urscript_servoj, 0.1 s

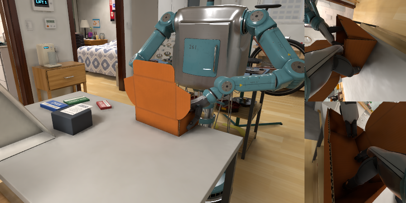R joints 38 26 -59 102 30 -60 17, 454 -42 16, 2 0 -100, 73 68 2, 87, tips 15 -5 124, 21 97 126, 3 98 125. L joints 38 44 -62 106 41 -36 -44, 483 125 26, 60 4 -80, -4 100 3, 6, tips 16 -41 123, 21 -61 124, 4 -63 124. Torso joints 331. Base. Camera 1199 476 415, -76 -56 -34, -60 80 1
servoj([0.6667, 0.4552, -1.0213, 1.7753, 0.5219, -1.0499, 0.2929]) # right
rq_move(23) # right
set_thumb([0.015, -0.005, 0.124]) # right
set_index([0.021, 0.097, 0.126]) # right
set_middle([0.003, 0.098, 0.125]) # right
servoj([0.6634, 0.7624, -1.0778, 1.8515, 0.7211, -0.6326, -0.7651]) # left
rq_move(238) # left
set_thumb([0.016, -0.041, 0.123]) # left
set_index([0.021, -0.061, 0.124]) # left
set_middle([0.004, -0.063, 0.124]) # left
set_torso([0.331])
set_base([0.000, 0.000, 0.0000])

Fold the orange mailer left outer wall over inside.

servoj([0.6536, 0.4613, -1.0266, 1.7636, 0.5195, -1.0250, 0.2833]) # right
rq_move(27) # right
set_thumb([0.015, -0.003, 0.125]) # right
set_index([0.021, 0.096, 0.126]) # right
set_middle([0.004, 0.098, 0.125]) # right
servoj([0.6654, 0.7574, -1.0767, 1.8499, 0.7196, -0.6347, -0.7629]) # left
rq_move(232) # left
set_thumb([0.016, -0.040, 0.123]) # left
set_index([0.021, -0.063, 0.124]) # left
set_middle([0.004, -0.065, 0.124]) # left
